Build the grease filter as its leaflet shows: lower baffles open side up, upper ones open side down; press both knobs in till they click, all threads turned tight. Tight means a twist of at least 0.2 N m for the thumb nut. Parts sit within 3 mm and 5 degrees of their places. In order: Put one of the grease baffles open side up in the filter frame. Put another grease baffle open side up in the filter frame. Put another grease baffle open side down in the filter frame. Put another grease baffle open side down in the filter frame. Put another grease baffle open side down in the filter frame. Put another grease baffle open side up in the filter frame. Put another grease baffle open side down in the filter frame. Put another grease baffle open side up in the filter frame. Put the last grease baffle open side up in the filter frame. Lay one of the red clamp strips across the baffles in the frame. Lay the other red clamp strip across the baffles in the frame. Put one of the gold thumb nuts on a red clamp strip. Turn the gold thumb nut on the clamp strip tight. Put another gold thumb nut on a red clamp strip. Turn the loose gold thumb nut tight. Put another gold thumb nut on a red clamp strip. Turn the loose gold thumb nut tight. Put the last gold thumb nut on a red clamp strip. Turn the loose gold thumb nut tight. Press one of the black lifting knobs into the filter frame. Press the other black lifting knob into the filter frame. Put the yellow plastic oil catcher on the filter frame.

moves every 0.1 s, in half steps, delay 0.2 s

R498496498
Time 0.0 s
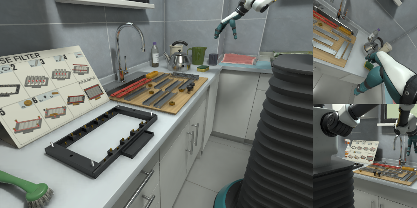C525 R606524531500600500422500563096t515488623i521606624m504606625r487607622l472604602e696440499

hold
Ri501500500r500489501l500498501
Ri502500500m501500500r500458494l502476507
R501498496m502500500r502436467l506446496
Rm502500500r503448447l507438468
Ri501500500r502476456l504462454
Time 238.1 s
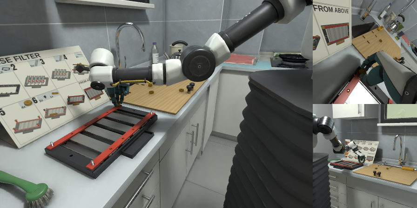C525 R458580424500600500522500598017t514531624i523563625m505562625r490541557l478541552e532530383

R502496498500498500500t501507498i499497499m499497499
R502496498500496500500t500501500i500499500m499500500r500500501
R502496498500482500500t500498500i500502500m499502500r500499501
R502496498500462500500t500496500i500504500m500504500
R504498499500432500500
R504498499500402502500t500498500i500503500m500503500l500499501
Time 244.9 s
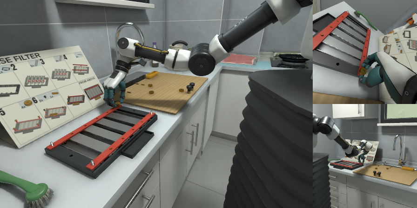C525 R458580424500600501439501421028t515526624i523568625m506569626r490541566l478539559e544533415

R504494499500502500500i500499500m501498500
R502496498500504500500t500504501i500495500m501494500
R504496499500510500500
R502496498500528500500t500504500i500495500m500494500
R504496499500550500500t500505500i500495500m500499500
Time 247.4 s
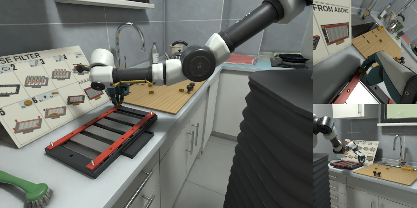C525 R458580424500600500521500598017t514531624i524562625m506562625r490542556l478542551e532530383

R502496498500472500500t500498500i500502500m500502500
R504496499500448500500t500496500i500504500m500504500
R504496499500418500500i500504500m500504500
R504498499500392500500t500497500m500503500
R504498499500378502500m500502500r500499502l500499501
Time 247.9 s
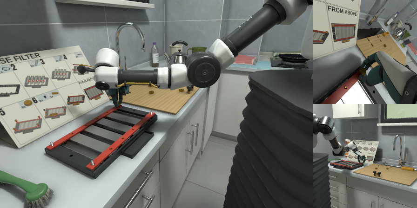C525 R458580424500600500499500600023t514527625i524566625m506565626r490542556l478542551e536535383

R502496500500374502500r500498506l501498505
R502496500500374502500l500499503
R500496500500374502500t501500500l501498504
R502496498500376502500r500500502l501498503
R500494498500378502500r500500502l501499503
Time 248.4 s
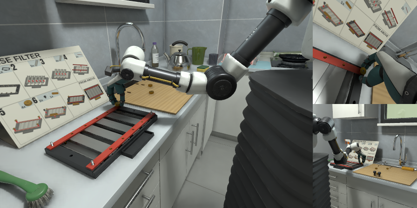C525 R458580424501600500415501553027t514525625i524568626m506568626r490540562l478540555e554549392

R502496498498382500500r500500502
R500494500498384500500r500500502l500500501
R500494500498388500500r500500502l500500501
R500494498498394500500l500500501
R500494498496408499500
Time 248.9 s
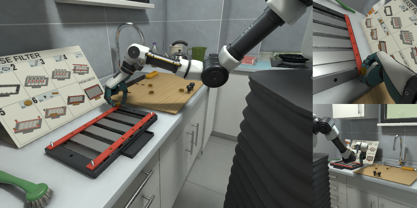C525 R458580424501600501409501459027t515525625i524568626m506568626r490540565l479539558e555544412

R502494498496442499500
hold
R505496497500496500500
hold
Rt500503500i500497500m500497500
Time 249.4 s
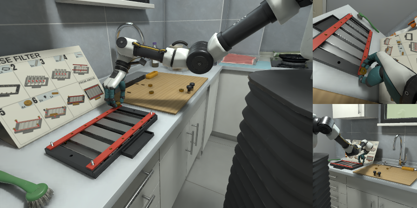C525 R458580424501600500441500419027t515525625i524568626m506568626r490540566l478539559e543532415

R502496498500502500500t500506500i500494500m500494500
R500496498500506500500
R502496498500522500500t500505500m500494500
R504496499500544500500t500502499m500497499
R504498499500570500500t501510497i499494498m500495497r500500499l501501499
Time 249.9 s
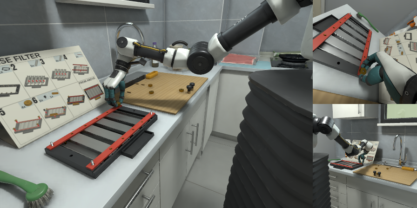C525 R458580424500600500439500421020t515529625i524564626m507564626r490540566l478539559e543532415

R504498499500590500500t502517494i498491497m499491495r500500497l501500497
R502496498500606500500t502520493i498489496m499489495
R503496496502616500500r500500497l501500497
R503496496502620500500t502518494i498489496r500500497l501501497
R503496496502622500500
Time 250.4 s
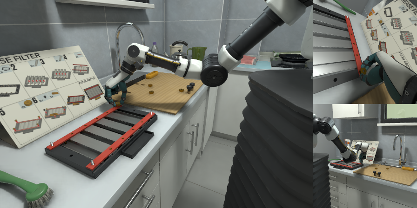C525 R458580424501600499403501475016t515532624i524563626m506563625r490540563l479539557e555544412

R502496498502624500500r500500497l500500498
R502496498502628500500r500501497l500500498
R502496498502628498500
R500496498502626498500
R500494498502622498500r500501498l500501499
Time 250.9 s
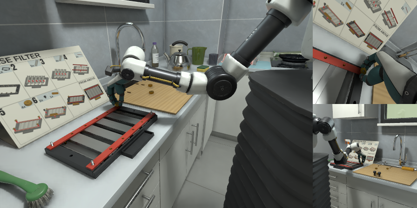C525 R458580424500600499428501569016t515531624i524563625m506563625r490540559l479540553e555549393

R502494498502608500500
R502494498502598500500
R502494498500574500500
R502494498500542500500r500501499l500501499
hold
